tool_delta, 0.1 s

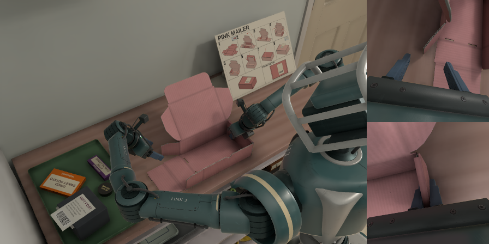R 197 996 1005, -25 88 40, 84 0 53, 9. L -110 959 892, 53 78 34, 53 0 -85, 72. Base. Camera 1021, 0 68 74, 100 0 0

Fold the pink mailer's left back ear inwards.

R498500509500503500498 L510494525501501499500 B500500500
